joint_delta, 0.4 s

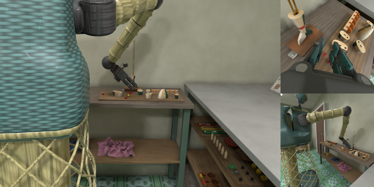R joints 107 29 31 101 64 74 -30, 766 -377 61, 25 -67 -70, -94 -35 -1, 26. Torso joints 722. Base. Camera -826 -316 463, 96 -7 -28, -6 -100 3

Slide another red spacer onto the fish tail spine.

R483495497489489490506500 B500500500
